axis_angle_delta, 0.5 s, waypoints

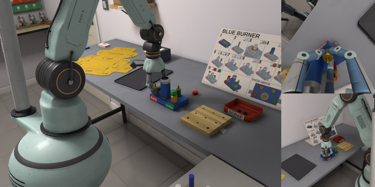R 380 -45 916, -1 0 -100, 99 10 -1, 19, tips 0 -17 146, 16 2 145, -11 15 146. Base. Camera -367 -664 1404, 64 61 -46, 65 -75 -9

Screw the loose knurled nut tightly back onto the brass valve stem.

position: 0.0 -0.1 0.2; rotation: 0.28 -0.08 -0.96 0.3; gripper: 4.0; thumb: 0.0 -1.2 0.1; index: 1.0 0.9 0.1; middle: -1.1 0.4 0.0
base: 0.0 0.0 0.0
